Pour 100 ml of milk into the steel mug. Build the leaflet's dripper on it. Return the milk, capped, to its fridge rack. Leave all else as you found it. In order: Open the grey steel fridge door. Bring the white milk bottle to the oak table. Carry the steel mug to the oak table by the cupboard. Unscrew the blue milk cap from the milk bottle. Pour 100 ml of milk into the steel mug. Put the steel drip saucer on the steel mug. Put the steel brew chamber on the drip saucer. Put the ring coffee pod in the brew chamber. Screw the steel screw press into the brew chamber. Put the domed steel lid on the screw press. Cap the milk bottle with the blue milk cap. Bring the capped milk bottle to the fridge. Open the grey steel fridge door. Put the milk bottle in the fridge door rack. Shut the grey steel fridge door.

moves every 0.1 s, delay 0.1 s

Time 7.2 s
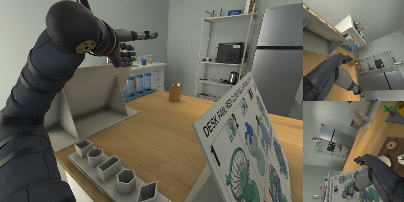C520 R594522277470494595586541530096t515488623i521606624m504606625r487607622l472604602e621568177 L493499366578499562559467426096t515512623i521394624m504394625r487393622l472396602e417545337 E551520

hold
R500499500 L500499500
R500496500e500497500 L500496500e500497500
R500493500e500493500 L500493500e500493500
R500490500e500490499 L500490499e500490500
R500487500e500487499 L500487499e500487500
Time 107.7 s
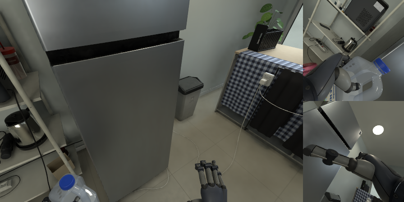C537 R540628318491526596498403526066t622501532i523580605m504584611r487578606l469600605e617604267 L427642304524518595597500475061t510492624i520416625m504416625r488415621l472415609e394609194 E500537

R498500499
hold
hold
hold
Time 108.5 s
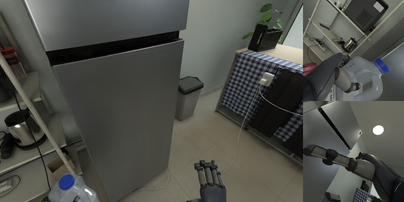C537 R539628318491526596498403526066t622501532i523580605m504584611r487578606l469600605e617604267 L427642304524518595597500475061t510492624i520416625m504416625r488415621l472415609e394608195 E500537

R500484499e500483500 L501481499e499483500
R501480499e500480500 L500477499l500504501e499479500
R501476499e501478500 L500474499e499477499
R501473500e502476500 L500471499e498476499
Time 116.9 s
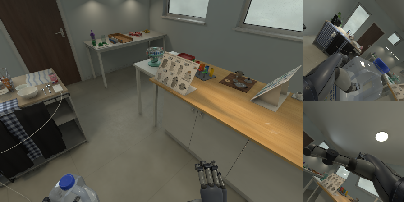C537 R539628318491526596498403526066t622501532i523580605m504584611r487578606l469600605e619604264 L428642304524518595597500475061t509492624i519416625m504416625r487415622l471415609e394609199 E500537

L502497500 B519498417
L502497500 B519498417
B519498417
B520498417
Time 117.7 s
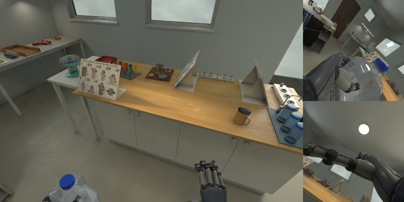C537 R539628318491526596498403526066t622501532i523580605m504584611r487578606l469600605e619604264 L428642304524518595597500475061t510492624i519416625m504416625r487415622l471415609e394609198 E500537

B516498431
B514499436
L500498498 B513499442
B512499448
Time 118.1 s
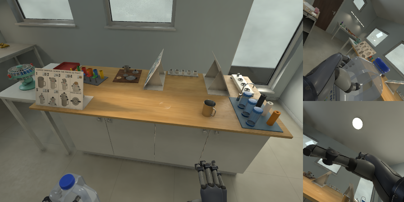C537 R539628318491526596498403526066t622501532i523580605m504584611r487578606l469600605e618604265 L428642304524518595597500475061t510492624i519416625m504416625r487415622l471415609e394609197 E500537

R500499499 B511499454
L500497498 B509499462
B507499469
B505499477
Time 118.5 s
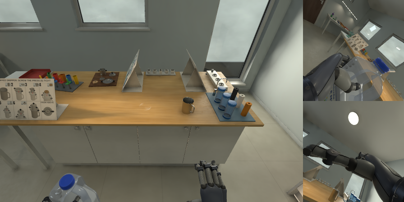C537 R539628318491526596498403526066t622501532i523580605m504584611r487578606l469600605e617604266 L427642304524518595597500475061t510492624i519416625m504416625r487415622l471415609e394609196 E500537

B503499485
L500497497
R499499499
hold
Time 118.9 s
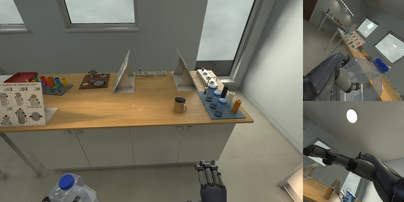C537 R539628318491526596498403526066t622501532i523580605m504584611r487578606l469600605e617605267 L427642304524518595597500475061t510492624i519416625m504416625r487415622l471415609e394609194 E500537

R500500499
Lt511451487r501506499l501502500
hold
hold
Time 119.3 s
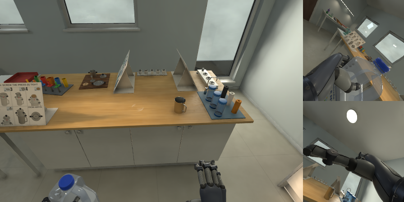C537 R539628318491526596498403526066t622501532i523580605m504584611r487578606l469600605e617605267 L427642304524518595597500475061t509492624i519416625m504416625r487415621l472415609e394609194 E500537

hold
B500500500
B504500499
B512500498
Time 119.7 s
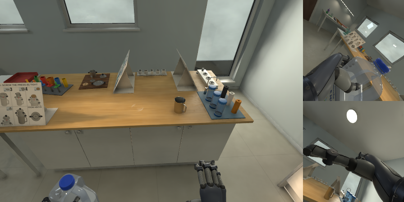C537 R539628318491526596498403526066t622501532i523580605m504584611r487578606l469600605e617605267 L427642304524518595597500475061t509492624i519416625m504416625r487415621l472415609e394609195 E500537

B521500499
B530500501
B539500501
B547501499
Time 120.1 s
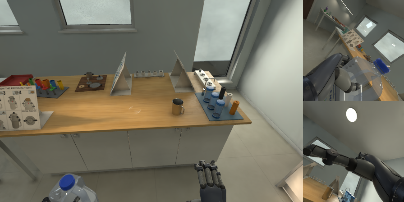C537 R539628318491526596498403526066t622501532i523580605m504584611r487578606l469600605e617605270 L427642304524518595597500475061t509492624i519416625m504416625r487415621l472414609e394609198 E500537

B554501498
B559501495
B563501493
B567500491
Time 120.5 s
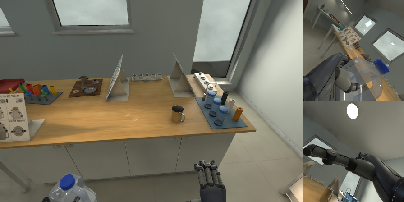C537 R539628318491526596498403526066t622501532i523580605m504584611r487578606l469600605e617605271 L427642304524518595597500475061t509492624i519416625m504416625r487415621l472414609e394609199 E500537

B570500489
B571500490
B570500491
B568500489
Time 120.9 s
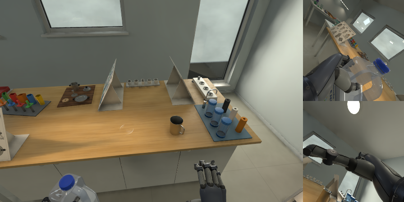C537 R539628318491526596498403526066t622501532i523580605m504584611r487578606l469600605e617605270 L427642304524518595597500475061t509492624i519416625m504416625r487415621l472414609e394609198 E500537

Lt513451487l500504501 B565500489
B561500490
B556500490
B550500491
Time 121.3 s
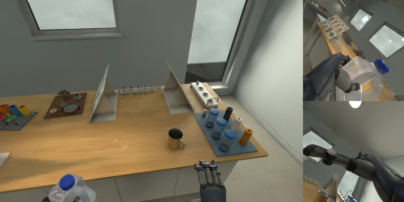C537 R539628318491526596498403526066t622501532i523580605m504584611r487578606l469600605e617605269 L427642304524518595597500475061t509492624i519416625m504416625r487415621l471415609e394609197 E500537

B542500493
B534500495
B526500496
B517500497
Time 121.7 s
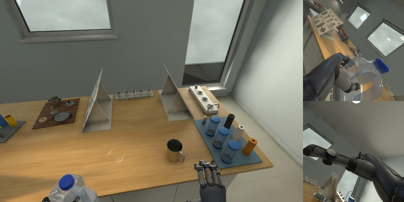C537 R539628318491526596498404526066t622501532i523580605m504584611r487578606l469600605e617605267 L427642304524518595597500475061t509492624i519416625m504416625r487415621l471415609e394609195 E500537

hold
B501500509
B499500526
L499497496 B500500544
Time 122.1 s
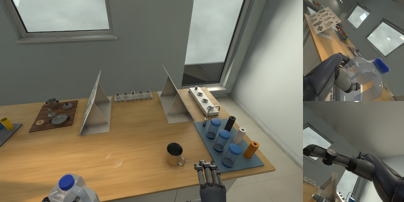C537 R539628318491526596498403526066t622501532i523580605m504584611r487578606l469600605e616605269 L427642304524518595597500475061t510492624i519416625m504416625r487415621l471415609e394609193 E500537

R499500500 B500500553
R498500502 B500500552
Lt511451487l501502500 B500500541
R502499498 B500500522
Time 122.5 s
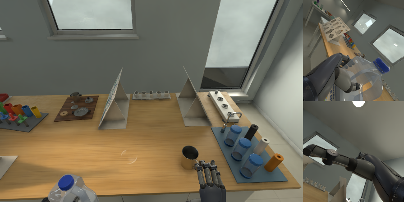C537 R539628318491526596498403526066t622501532i523580605m504584611r487578606l469600605e616605268 L427642303524518595597500475061t510492624i519416625m504416625r487415621l471415609e395609193 E500537

hold
L503497499
hold
L501498500
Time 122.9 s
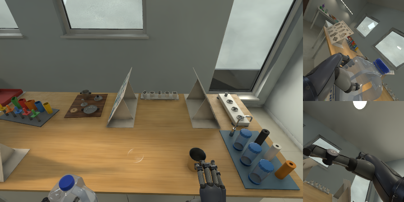C537 R539628318491526596498403526066t622501532i523580605m504584611r487578606l469600605e616605267 L427642304524518595597500475061t508492624i519416625m504416625r487414621l472414609e394609195 E500537

R500500499
hold
hold
hold
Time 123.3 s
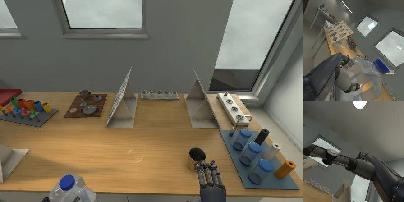C537 R539628318491526596498403526066t622501532i523580605m504584611r487578606l469600605e617605267 L427642304524518595597500475061t508492624i519416625m504416625r487414621l472414609e394609194 E500537

Lt514451487i500526496r500506500l501504501
Rl500501499
Rt499497508i500501504
Rt487487537i500507513m501504504r500493498 Ll500502500
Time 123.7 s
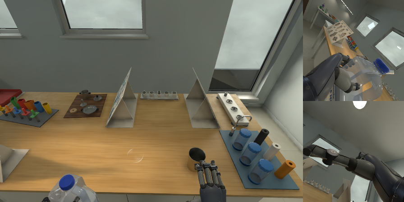C537 R539628318491526596498403526066t622501532i523581605m504584611r487578606l469599605e617605267 L427642304524518595597500475061t510492624i520416625m504416625r487415621l472415609e394609194 E500537

Rt464481562i500517518m501509509r501477488l501475503
Rt436484569i501522513m501516512r502467472l506447488
Rt413498553i500512506m501514509r503473466l509445461 Lt512451487l500503501
Rt435505527m501510504r502486475l505471453
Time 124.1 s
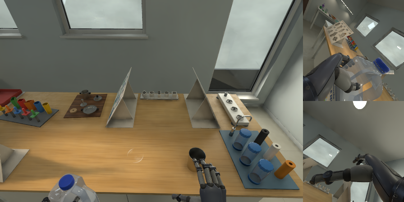C537 R539628318491526596498403526096t572480606i524604625m506598623r488548585l474555602e617605267 L427642304524518595597500475061t510492624i520416625m504416625r487415621l472415609e394609194 E500537

Ri500501500m501506501l504495469
Rt488503501r500499496l503500491
Rt492502500l501500497 Ll501502500
Rr500500499
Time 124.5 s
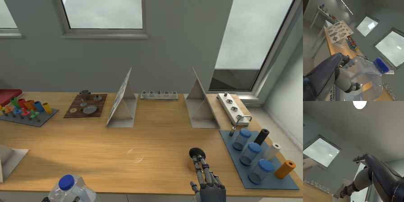C537 R539628318491526596498403526096t520487623i524604625m507606625r490540567l478538562e617605267 L427642304524518595597500475061t510492624i520416625m504416625r487415621l471415609e394609194 E500537

R498499500500498500500t498500500
R494498501501496501500
R489497502501494501500e499501500
R485496503501492501500t499500500e498502500
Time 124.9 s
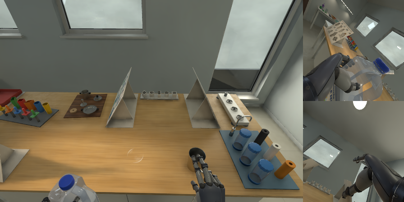C537 R537627318487525596498403525096t516487623i524604625m507607625r490540566l478539560e616605267 L427642304524518595597500475061t510492624i520416625m504416625r487415621l472415609e394609194 E500537

R481496503501490501500e499501501
R477495503502487501500e498501502
R474495503502485500500e499501501
R472495503501484500500e499501502
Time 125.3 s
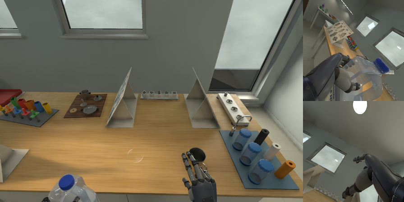C537 R527626320471523593495403523096t515487623i524604625m507607625r490540566l478539560e616605268 L427642304524518595597500475061t510492624i520416625m504416625r487415621l472415609e394609194 E500537

R470496502501482499500e498500502
R468497501500480498500e498500503
R467499499500480496500e498501503
R468500498499480495500e497501503
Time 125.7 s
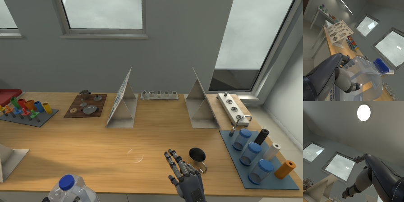C537 R511624321445524580485403519096t515487623i524604625m507607625r490540566l478539560e615606269 L427642304524518595597500475061t510492624i520416625m504416625r487415621l472415609e394609194 E500537

R469503498498479493500e498500503
R471507498497479491500e498501503
R474511498495481489500e497501503
R478514499494482487500e497501503
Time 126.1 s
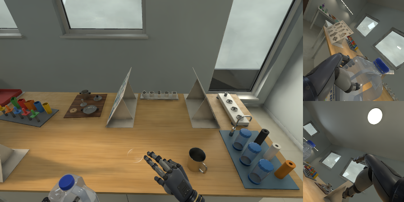C537 R498627320430533563470406517096t515487623i524604625m507607625r490540566l478539560e613607270 L427642304524518595597500475061t510492624i520416625m504416625r487415621l472415609e394609194 E500537

R483516501493484486500e497501504
R488519504492486484500e496502503
R492520507491489483500e495503503
R498522512490493482500e494505502
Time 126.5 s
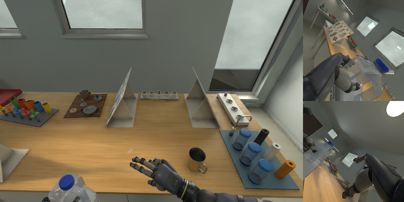C537 R491635320428555542447417517096t515487623i524604625m507607625r490540566l478539560e611608272 L427642304524518595597500475061t510492624i520416625m504416625r487415621l472415609e394609194 E500537

R505522517489498481500
R512522522487503481500e494506501
R519520526487507481500e493506501
R526518533487513482500e492507500
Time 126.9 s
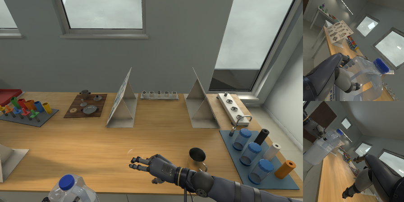C537 R494646328446579529427439529096t515487623i524604625m507607625r490540566l478539560e608610273 L427642304524518595597500475061t510492624i520416625m504416625r487415621l472415609e394609194 E500537

R532516535487518483500e492508498
R537512536488523485500e491509498
R542509535489527487500
R546506534490529489500
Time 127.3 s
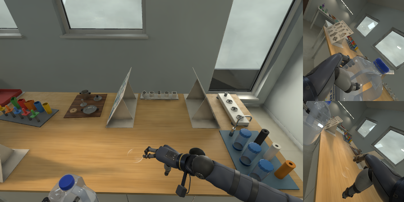C537 R509653343474594524428465560096t515487623i524604625m507607625r490540566l478539560e605614272 L427642304524518595597500475061t510492624i520416625m504416625r487415621l472415609e394609194 E500537

R548503530491530491500
R549500526492531492500
R549500521494531494500
R547498517495530495500
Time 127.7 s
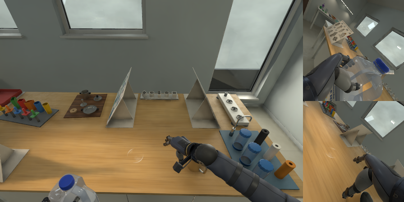C537 R531654356495598517459483590096t515487623i524604625m507607625r490540566l478539560e602617271 L427642304524518595597500475061t510492624i520416625m504416625r487415621l472415609e394609194 E500537

R543497512496528496500
R539496508498525497500
R534497505499522498500
R529497503499519498500
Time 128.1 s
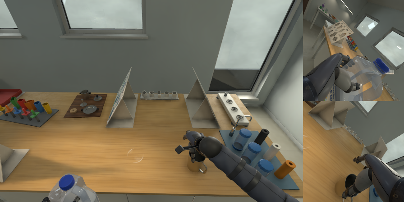C537 R549653361505599512497488599096t515487623i524604625m507607625r490540566l478539560e601618270 L427642304524518595597500475061t510492624i520416625m504416625r487415621l472415609e394609194 E500537

R523497501499515498500e495505499
R516498500499511499500
R510499499500507499500 Lt511451487
R505499499
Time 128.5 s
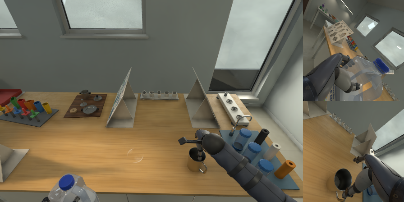C537 R559652362509599509519490598096t515487623i524604625m507607625r490540566l478539560e599620270 L427642304524518595597500475061t509492624i520416625m504416625r487415621l472415609e394609194 E500537

R502499499
hold
hold
hold
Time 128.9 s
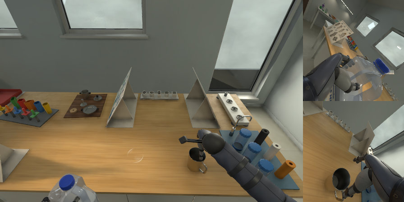C537 R559652362510599509519489598096t515487623i524604625m507607625r490540566l478539560e599620270 L427642304524518595597500475061t509492624i520416625m504415625r487414621l472414609e394609194 E500537

hold
hold
hold
hold
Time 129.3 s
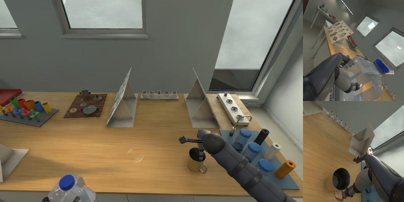C537 R559652362510599509519489598096t515487623i524604625m507607625r490540566l478539560e599619270 L427642304524518595597500475061t509492624i520416625m504415625r487414621l472414609e394609194 E500537

hold
hold
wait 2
R500510498
R499520498
